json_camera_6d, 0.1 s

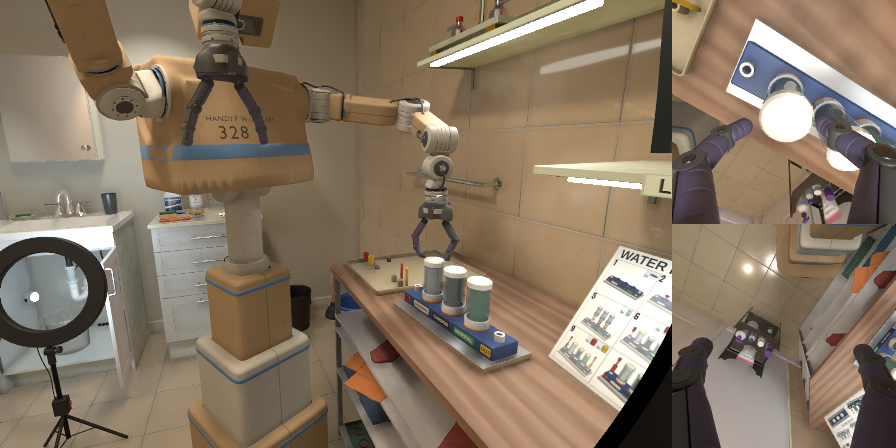R -191 -155 644, 2 98 22, 70 -17 69, 126, tips 0 -74 146, 0 74 147. L 270 82 998, 2 98 21, 81 11 -57, 58, tips 0 37 146, 0 -37 147. Base. Camera 1286, -2 -98 -22
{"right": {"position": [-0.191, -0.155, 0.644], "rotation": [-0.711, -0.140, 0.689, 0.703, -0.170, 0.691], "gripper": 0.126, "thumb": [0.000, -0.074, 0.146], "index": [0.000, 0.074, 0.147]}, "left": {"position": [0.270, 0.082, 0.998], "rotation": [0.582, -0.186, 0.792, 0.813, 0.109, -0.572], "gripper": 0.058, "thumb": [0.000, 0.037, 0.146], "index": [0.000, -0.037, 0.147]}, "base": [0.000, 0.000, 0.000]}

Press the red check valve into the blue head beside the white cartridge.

{"right": {"position": [-0.192, -0.154, 0.644], "rotation": [-0.711, -0.140, 0.689, 0.703, -0.170, 0.691], "gripper": 0.126, "thumb": [0.000, -0.074, 0.146], "index": [0.000, 0.074, 0.147]}, "left": {"position": [0.262, 0.060, 1.015], "rotation": [0.582, -0.186, 0.792, 0.813, 0.110, -0.572], "gripper": 0.038, "thumb": [0.000, 0.030, 0.145], "index": [0.000, -0.028, 0.146]}, "base": [0.000, 0.000, 0.000]}
